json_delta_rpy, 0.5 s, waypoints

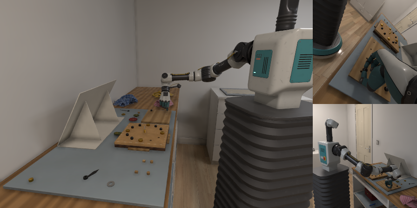R 332 -540 36, 0 0 -100, 26 96 0, 3, tips 18 33 106, 18 59 108, 6 44 64, -10 41 58, -21 40 52. Base. Camera 635 620 434, -18 -94 -28, -98 19 0

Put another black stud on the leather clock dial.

{"arm": {"position": {"x": 55.2, "y": 97.8, "z": 23.8}, "rotation": {"roll": 0.5, "pitch": 0.8, "yaw": 2.4}, "grip": 0.00, "thumb": {"thumb_x": 0.8, "thumb_y": 4.6, "thumb_z": -2.5}, "index": {"index_x": 1.1, "index_y": -6.1, "index_z": -2.9}, "middle": {"middle_x": 0.0, "middle_y": 0.5, "middle_z": -1.2}, "ring": {"ring_x": -0.6, "ring_y": 2.6, "ring_z": -2.2}, "little": {"little_x": 0.3, "little_y": 0.1, "little_z": -0.6}}}
